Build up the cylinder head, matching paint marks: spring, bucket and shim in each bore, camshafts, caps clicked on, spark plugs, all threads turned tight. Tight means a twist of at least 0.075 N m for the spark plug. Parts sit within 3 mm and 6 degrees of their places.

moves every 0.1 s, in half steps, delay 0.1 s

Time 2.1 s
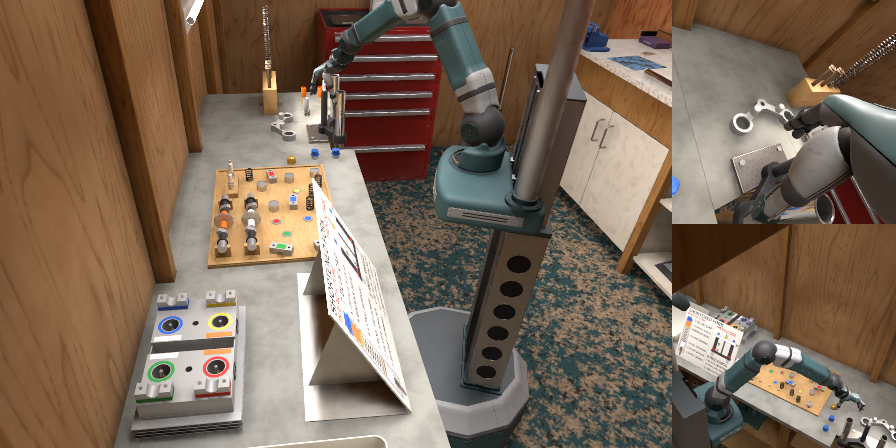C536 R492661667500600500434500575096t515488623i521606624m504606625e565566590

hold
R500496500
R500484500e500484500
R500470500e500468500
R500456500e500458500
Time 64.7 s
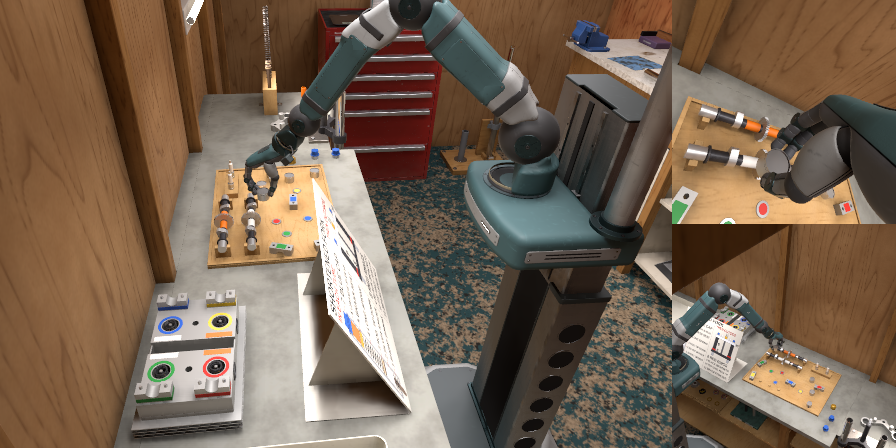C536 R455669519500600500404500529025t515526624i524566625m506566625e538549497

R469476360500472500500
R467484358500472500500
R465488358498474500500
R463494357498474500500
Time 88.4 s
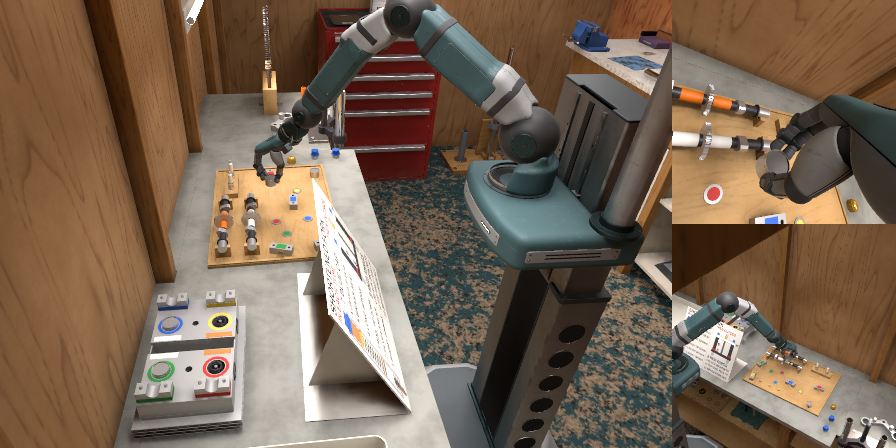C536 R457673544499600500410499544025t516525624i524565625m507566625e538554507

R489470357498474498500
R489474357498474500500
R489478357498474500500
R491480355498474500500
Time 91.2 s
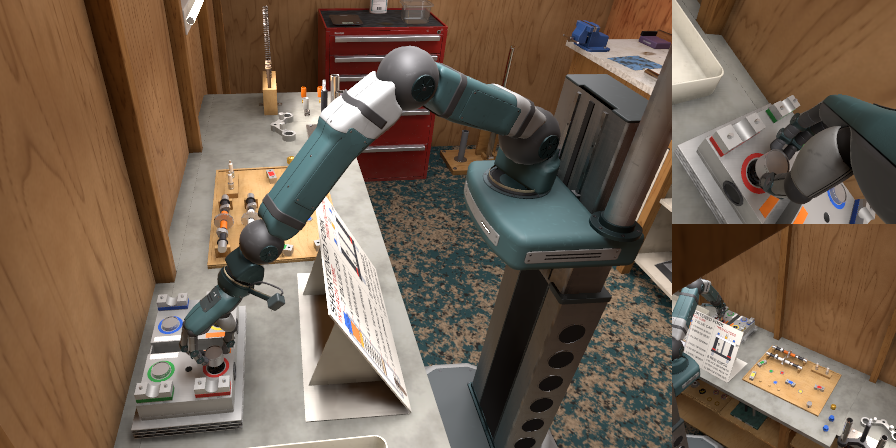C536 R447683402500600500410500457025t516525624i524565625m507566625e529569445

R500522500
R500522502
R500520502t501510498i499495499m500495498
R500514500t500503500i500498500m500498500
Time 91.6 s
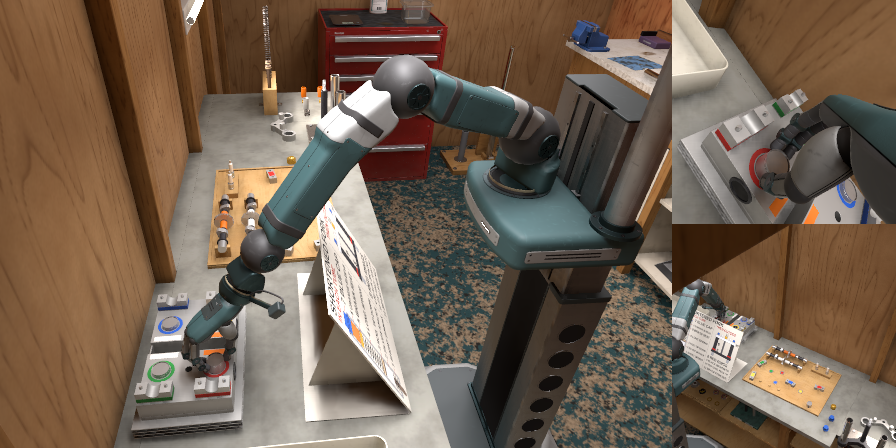C536 R447687402500600500410500457025t516525624i524565625m507566625e528572445

Rt500499500i500501500m500501500
Rt500497500i500503500m500503500
Rt500496500i500505500m500505500
Rt500493500i500509500m500508500
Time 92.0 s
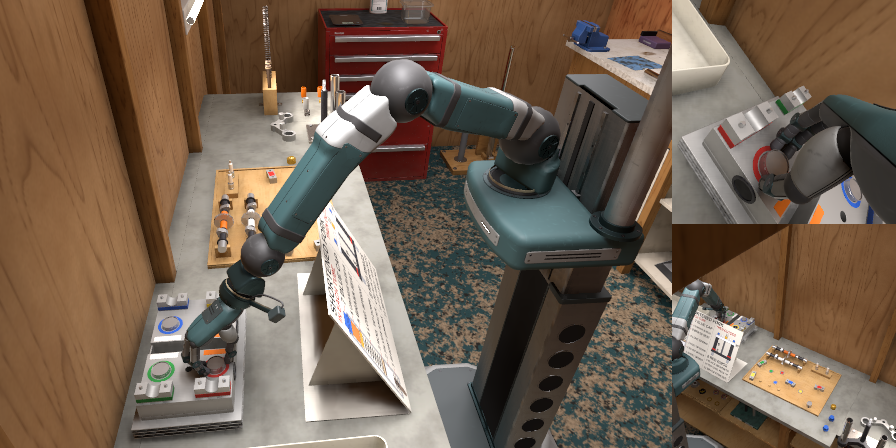C536 R447688402500600500410500457030t515522624i524567625m507568626e527573445

Rt500497500i500507500m500506500
hold
hold
hold
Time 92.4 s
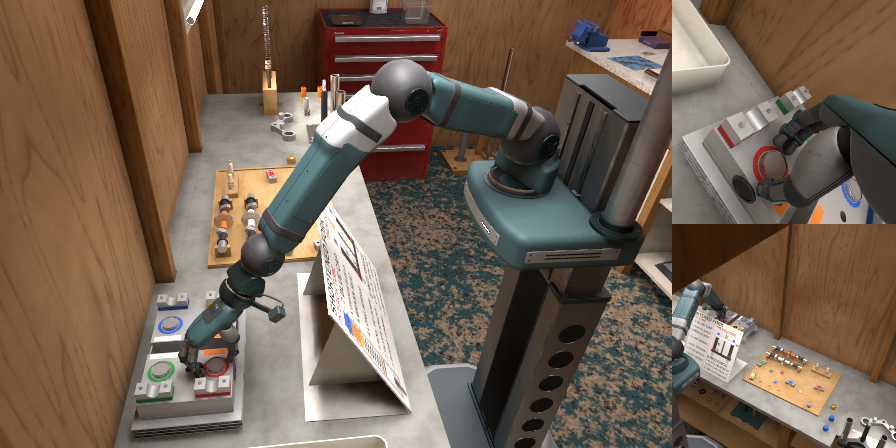C536 R447688402500600500410500457041t515519624i524575626m507575626e527573445

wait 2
R500476502
R500450508t500498500i499502500m500502500
R500432532500504500500
R500428562500510500500i500502500
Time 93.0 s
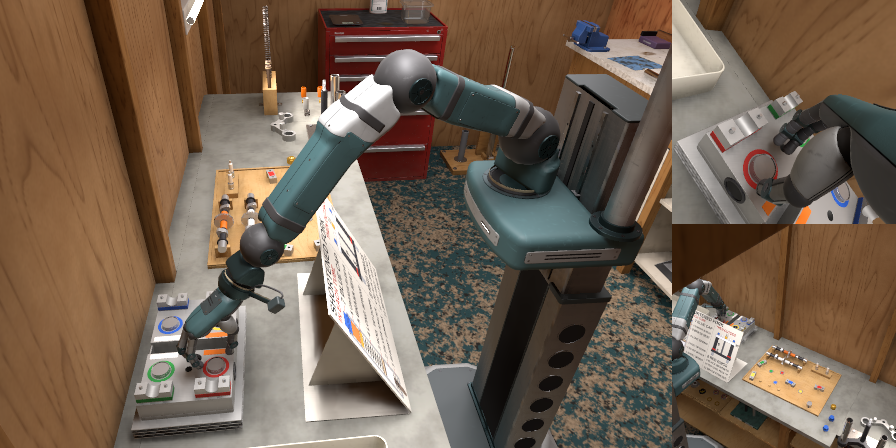C536 R447679405500600500409500458044t515518624i524576626m507577626e530566447

R500436596500516500500
R499448622500520500500t500499500
R500458636500522500500
R501468640500524500500
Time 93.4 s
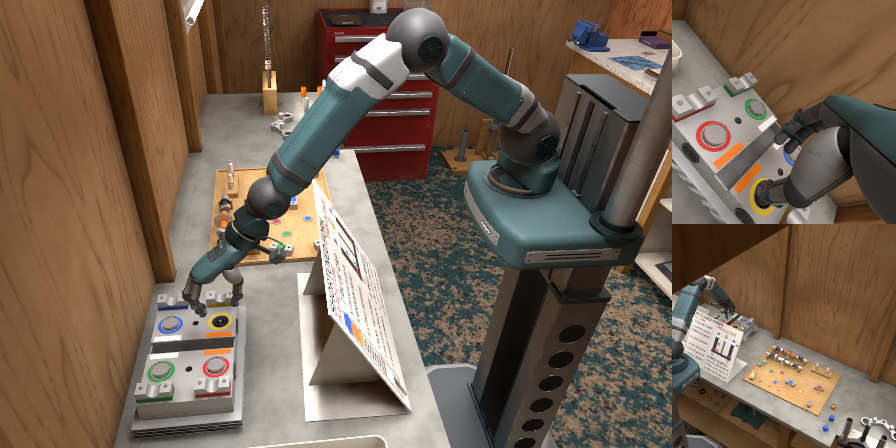C536 R447668428500600500404499471045t515517624i524577626m507577626e534553459

R503476642500524498500
R505482643500526498500
R507486645500526500500
R509490647502526500500
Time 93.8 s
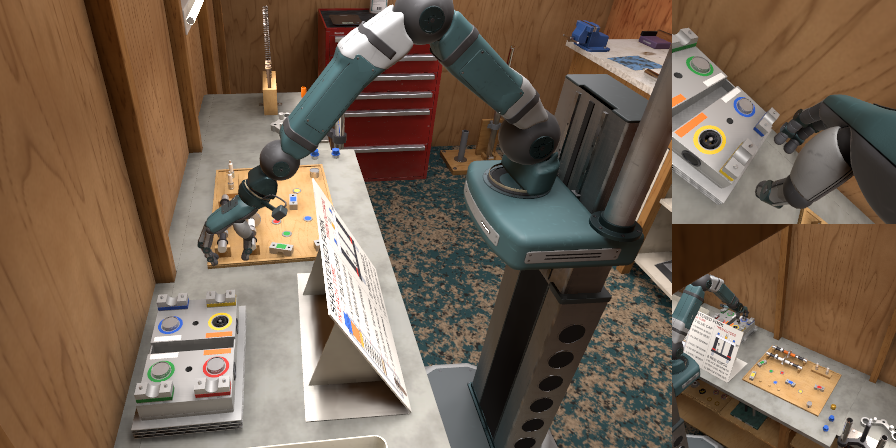C536 R449663462499600499400499492045t515516624i524577626m507577626e538547472

R511496647502526498500
R513502645502526498500
R515506645500528500500
R517510647500528500500
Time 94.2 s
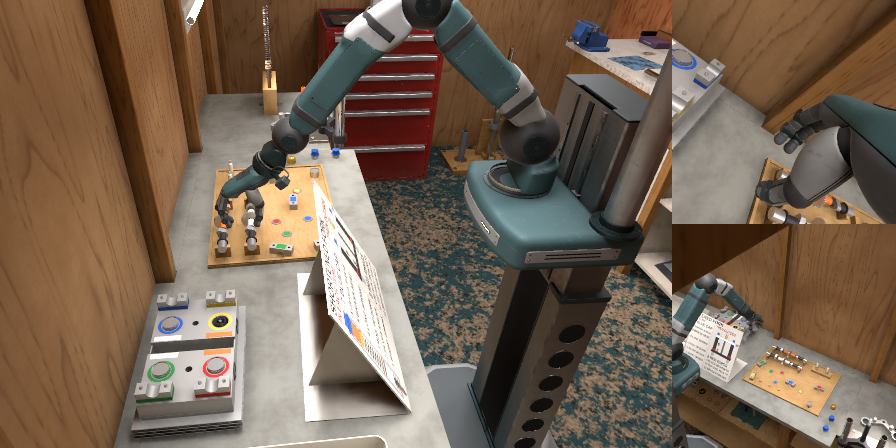C536 R451663488500600499400500510045t515516624i524577626m507577626e539545484

R521514646502526500500
R521516644502526500500
R525518644500528500500
R527522642500528500500
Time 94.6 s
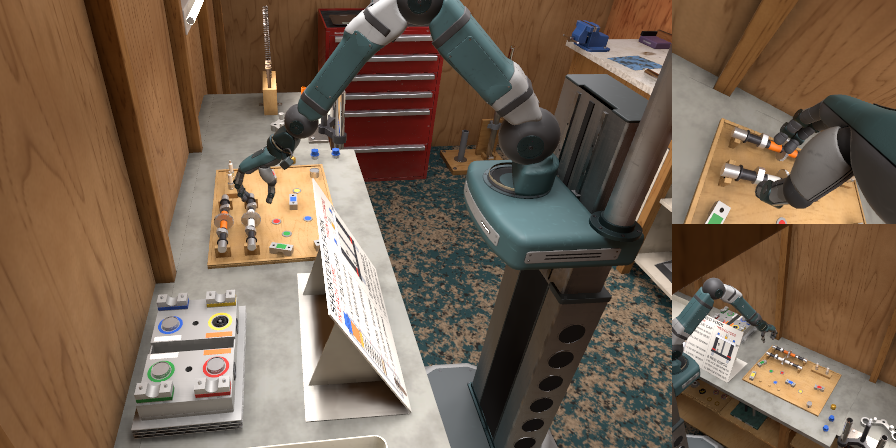C536 R456666517500600499404500530045t515516624i524577626m507577626e540547496

R531524642502526500500
R533526640502526500500
R536530638502526500500
R538532639502524500500
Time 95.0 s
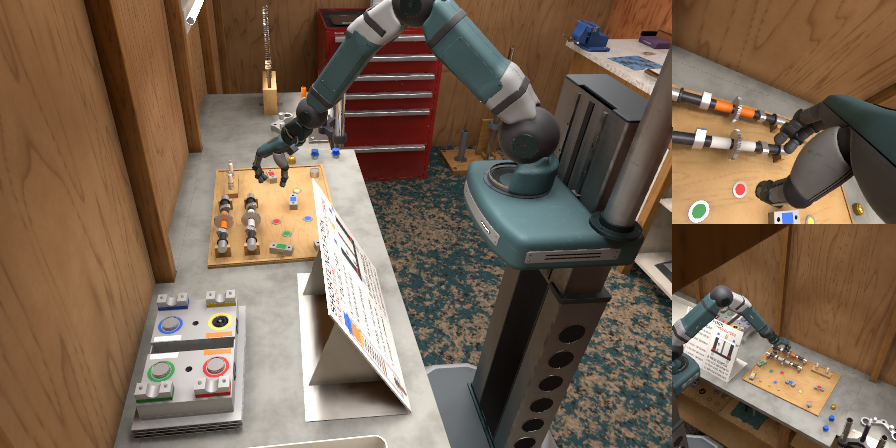C536 R463672546500600500412500547045t515516624i524577626m507577626e540552509

R542532637502524500500
R544534635500524500500
R546536633500524500500
R550538631502524500500
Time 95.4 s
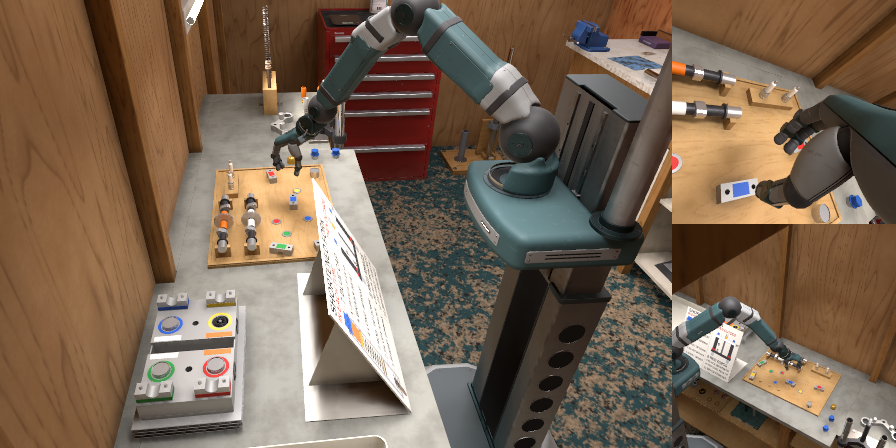C536 R471679574500600499422501563046t515516624i524577626m507577626e542561523

R552538629502522500500
R554538626502522500500
R555536618502520500500
R554534605502518500500
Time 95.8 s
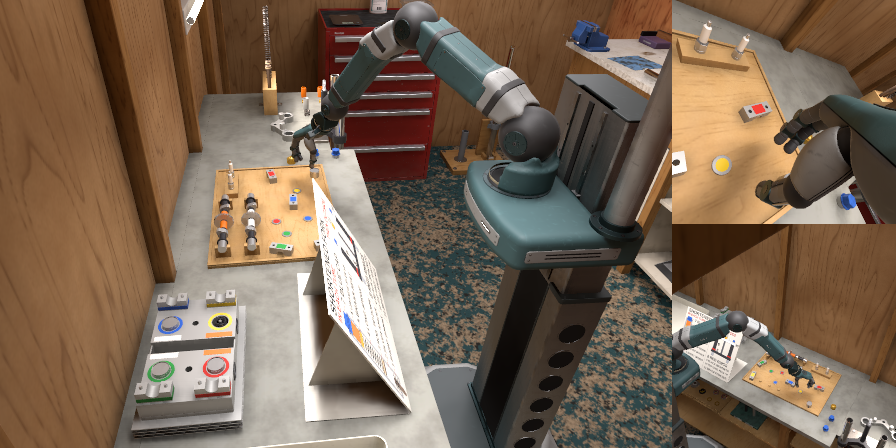C536 R482687601500600500433500574046t515516624i524577626m507577626e546572536

R543528583502514500500
R531518558502510500500
R516508531
hold
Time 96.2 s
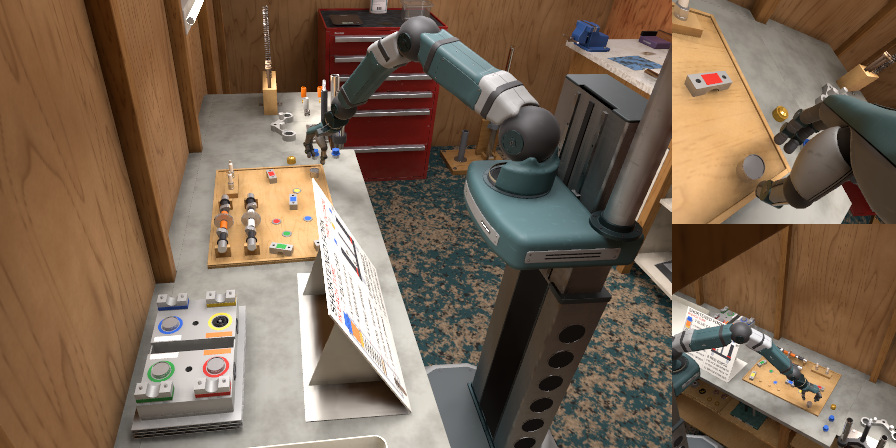C536 R489692614500600500439500579046t515516624i524577626m507577626e549579542

R502500502
hold
hold
hold
hold
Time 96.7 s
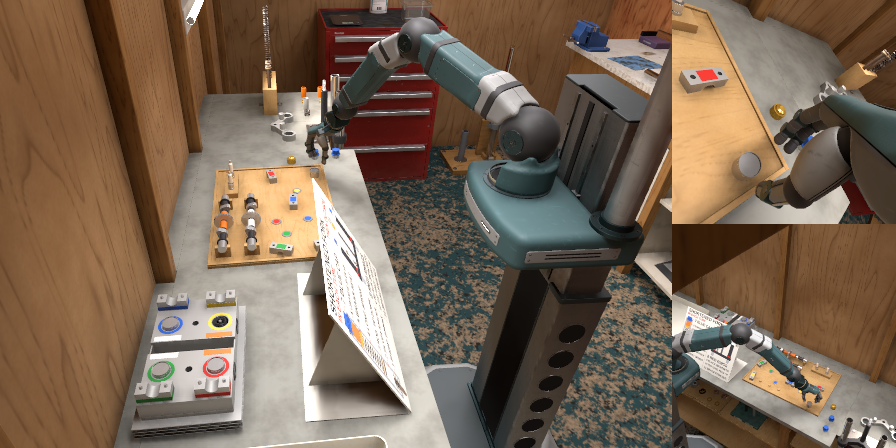C536 R489692614500600500439500579046t515516624i524577626m507577626e549579542

R500500498
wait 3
R492514496
R485530491500498500500
R485540491
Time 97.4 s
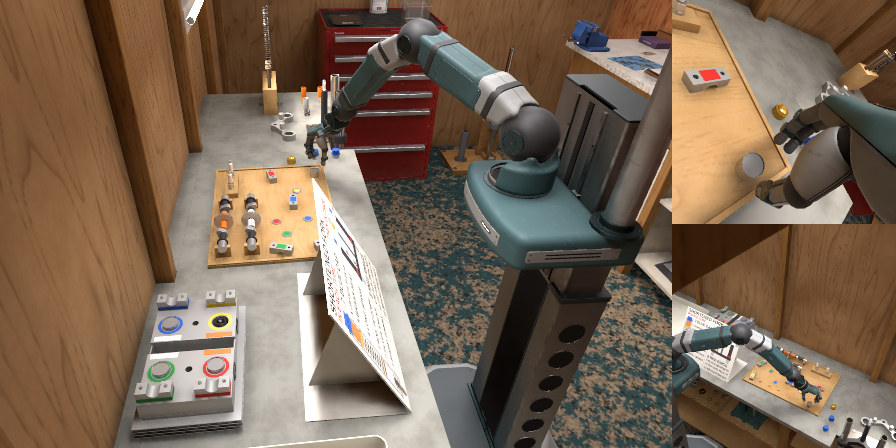C536 R487695613500600500438500579046t515516624i524577626m507577626e548581543

R490540495500498500500
R494534498
R498528498
hold
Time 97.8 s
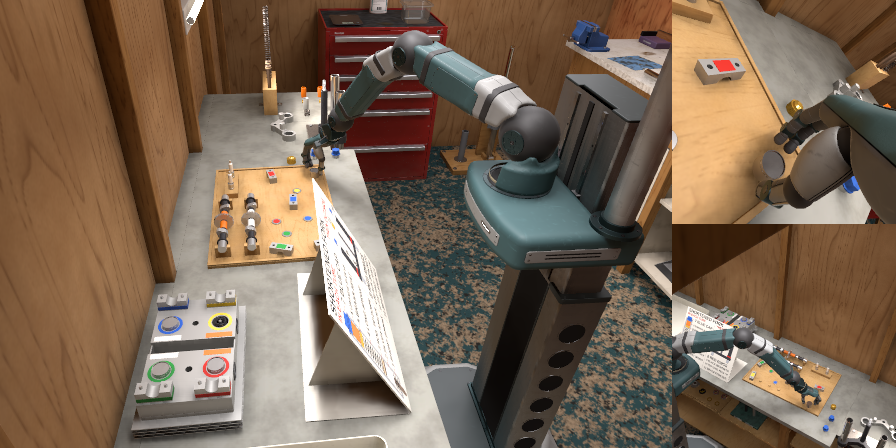C536 R486702612500600500437500578046t515516624i524577626m507577626e546588543

R500504500
hold
Rt500505500i500495500m500494500
hold
Rt500505500i500494500m500494500
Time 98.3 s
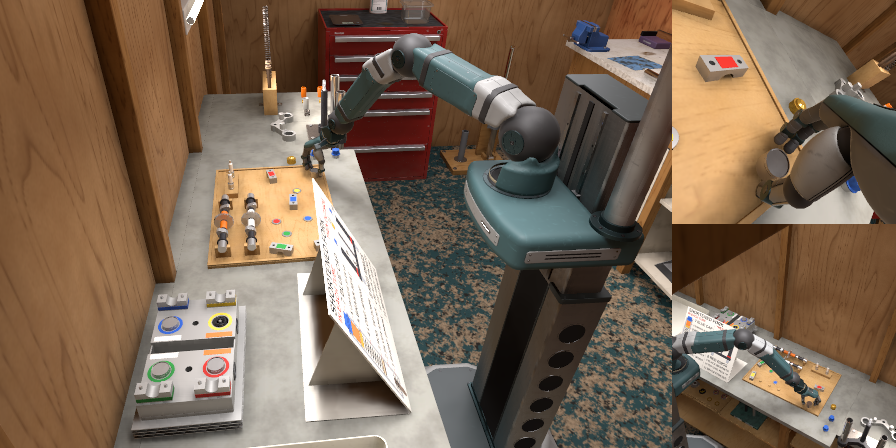C536 R486703612500600500437500578041t515518625i524575626m507574626e546588543

Rt500505500i500494500m500494500
Rt500504500i500494500m500494500
Rt500504500i500494500m500494500
Rt500501500i500494500m500499500
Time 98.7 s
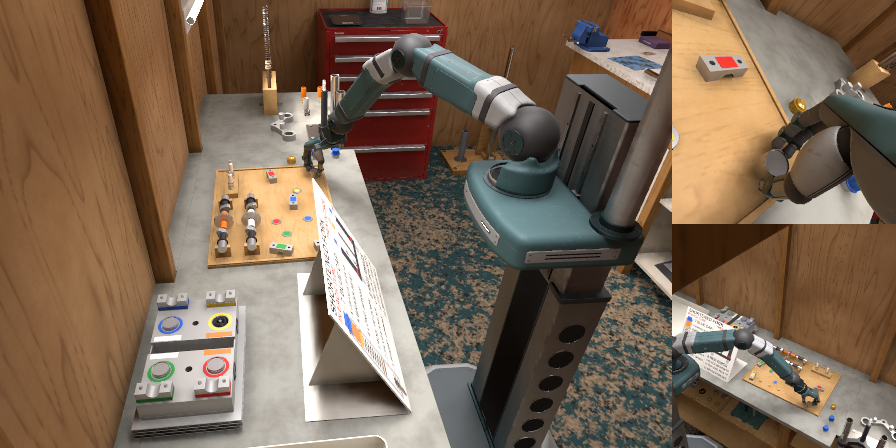C536 R486703612500600500437500578029t516523625i524568626m507567626e546588543

Rt499500500i500494500
Rt500505499i499498499m500497499
Rt501511498i499498499m500494498
Rt501510498m500495498
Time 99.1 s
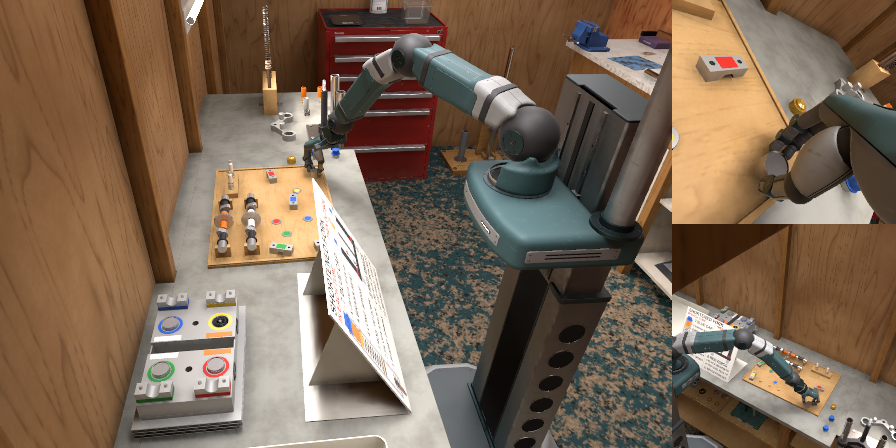C536 R486703612500600500437500578027t515523625i524564626m507566626e546588543

Rt501510498i499497499
Rt501510498i499496499m499495498
hold
hold
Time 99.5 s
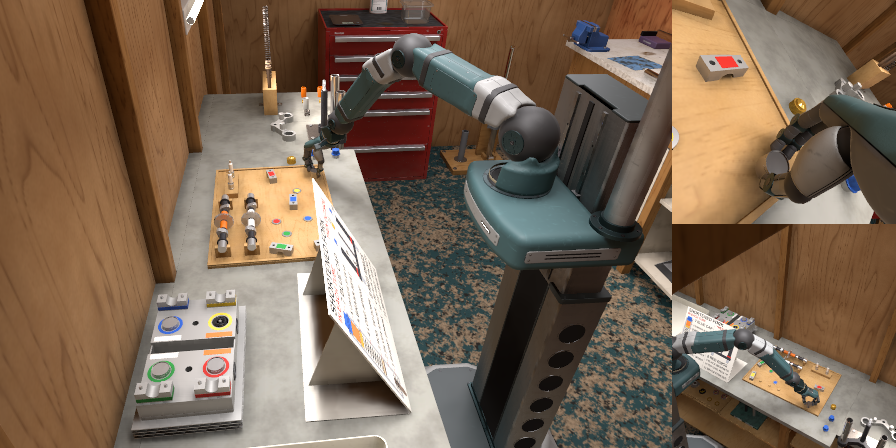C536 R486703612500600500437500578026t516524624i523565625m506566625e546588543

R500476498
R496452492
R482436463500494500500
R468436428500488500500
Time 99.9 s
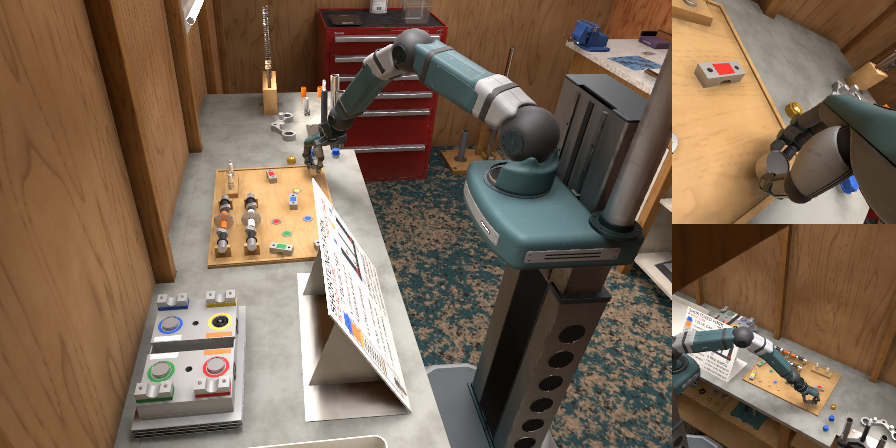C536 R485697611500600500437500578026t516525624i523565625m506566625e546580541

R456440401500484500500
R451444387500480500500t500512497i500495498m500494498
R451450379500478498500t500513497m500493498
R454456375498478498500t500514497i499494499
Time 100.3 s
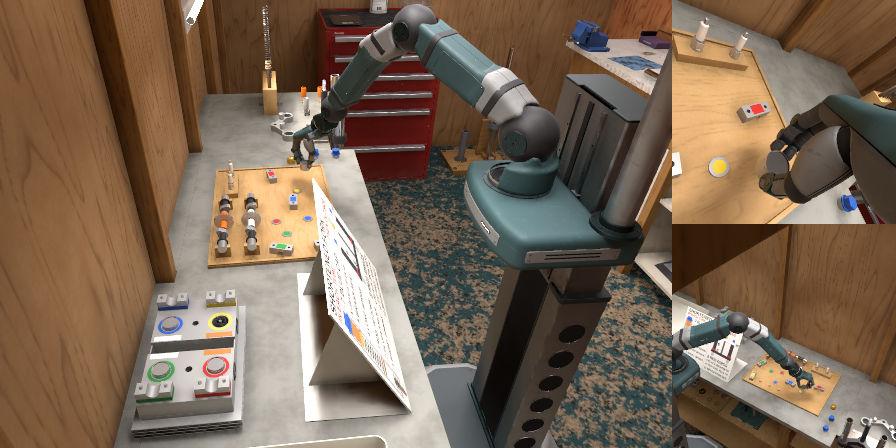C536 R476684590500600501427499569025t516525624i524565625m506566625e543565529

R454458371498478500500t500513497
R454460369498478500500m500492497
R456464367498476500500i499494498
R458468365500476500500
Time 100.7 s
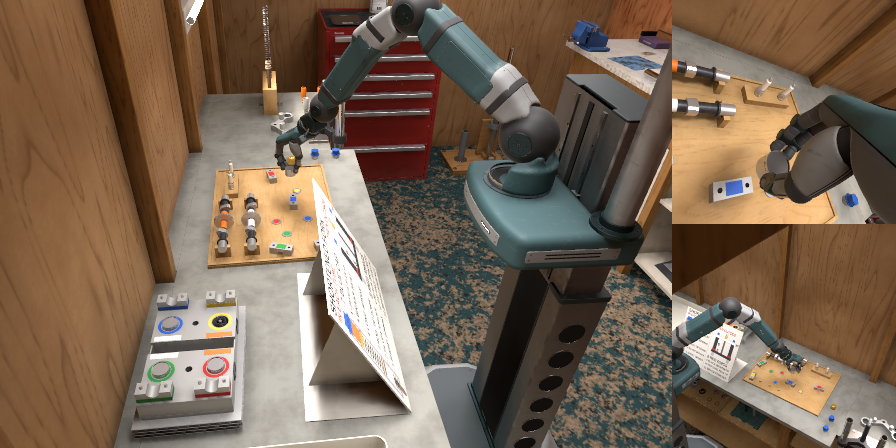C536 R467675563500600500417500556025t515525624i524565626m506566626e541555516

R460470363500476500500
R462472363498474500500
R464476362498474500500
R465480360498474500500
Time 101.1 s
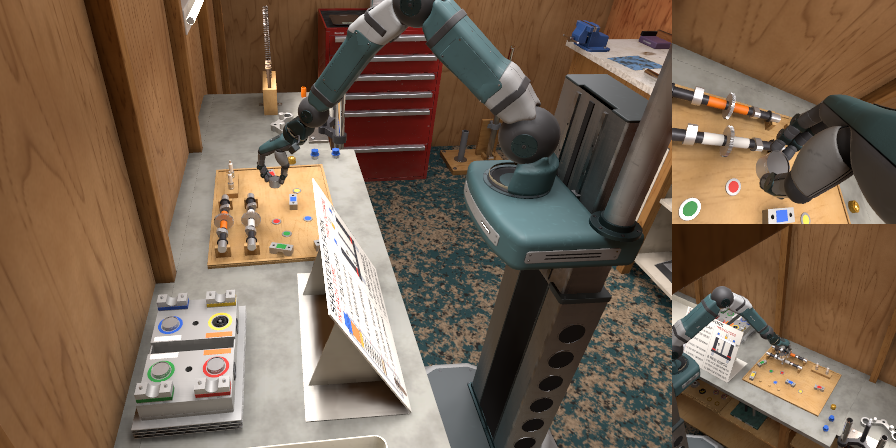C536 R460669535500600501408500540025t515525624i524564625m506566626e540549502

R467484360498474500500
R469488360500472500500
R471490358500472500500
R473494356498474500500
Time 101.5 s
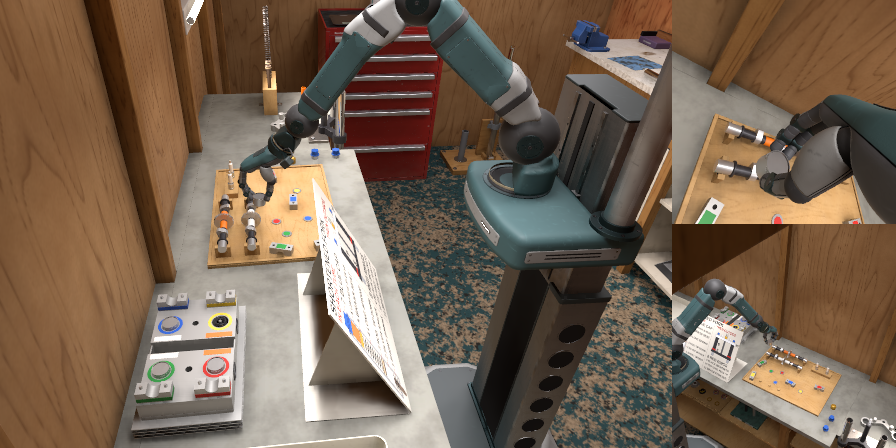C536 R453666506500600501402500520025t515525624i524564625m506566626e539547490

R475498356498474500500
R477504356500474500500
R479510356500474500500
R483516357500474500500
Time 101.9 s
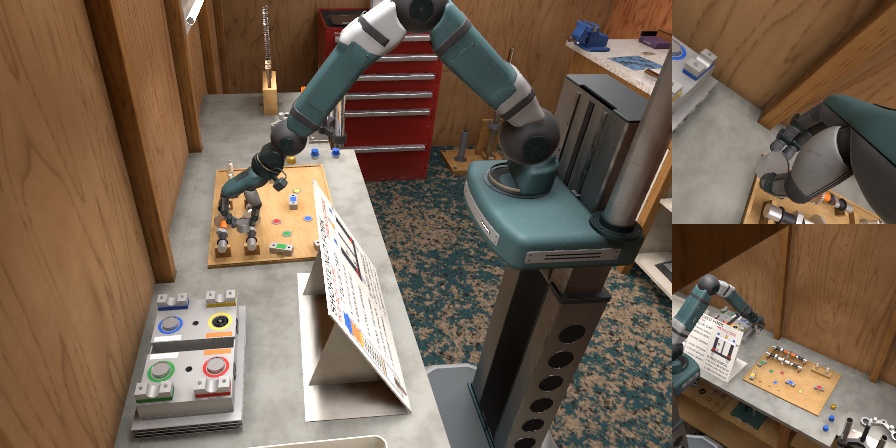C536 R448666477500600500400500501025t515525624i524564625m506566626e536548478

R485522359500474500500
R485530361498476500500
R490540371498478500500
R493546387498482502500
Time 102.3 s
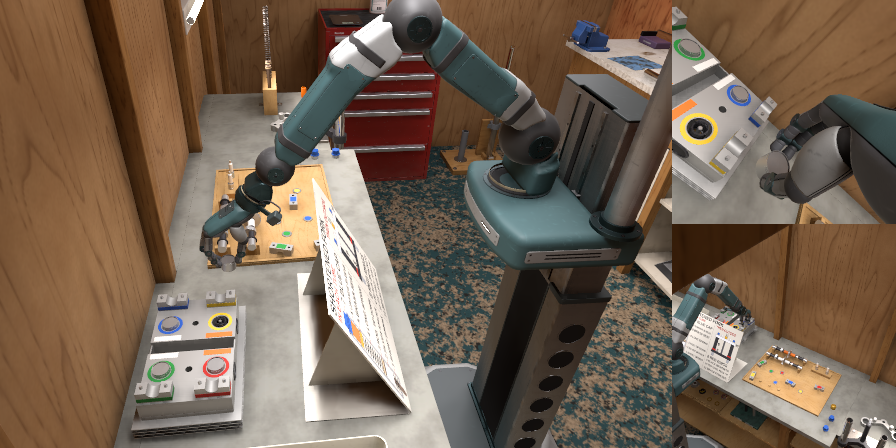C536 R445671448501600500402501482025t515525624i524564625m506566626e531555465

R495540414498486502500
R498530440500490500500
R500516468500494500500
R503506488t500509498i500497499m500494498
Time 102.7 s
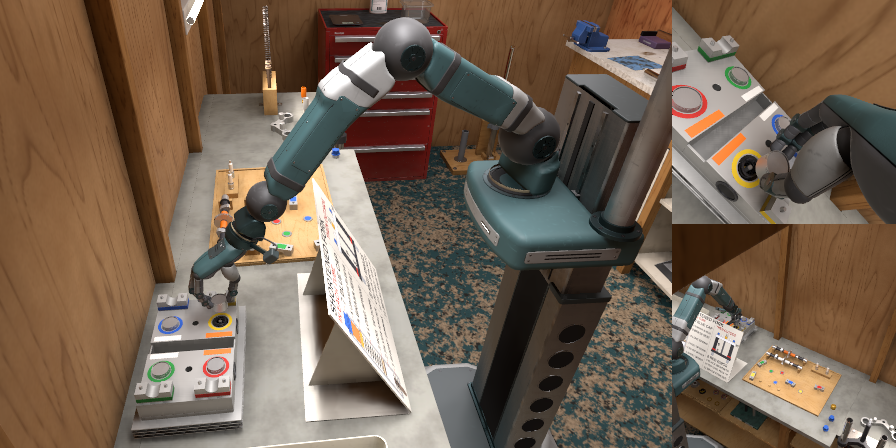C536 R444679432501600500404501473025t515525624i524564625m506566626e528562459

hold
hold
R498506500
R496512500
